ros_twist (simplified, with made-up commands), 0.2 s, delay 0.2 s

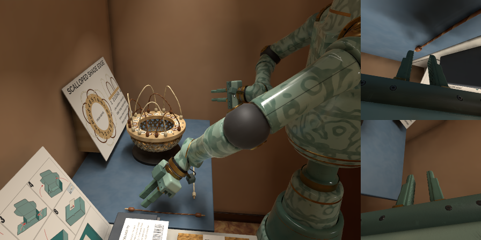R 432 -194 201, 90 -32 -29, 20 -29 93, 24. L 532 324 44, 60 39 -70, -54 84 1, 28. Base. Camera 250 920 651, 25 -85 -46, -95 -30 3

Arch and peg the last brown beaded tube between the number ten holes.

right_twist: {linear: {x: 0.000, y: 0.000, z: 0.000}, angular: {x: 0.00, y: 0.00, z: 0.00}}
right_gripper: {position: 0.024}
left_twist: {linear: {x: 0.061, y: 0.021, z: -0.036}, angular: {x: 0.00, y: 0.00, z: 0.00}}
left_gripper: {position: 0.028}
cmd_vel: {linear: {x: 0.000, y: 0.000}, angular: {z: 0.00}}
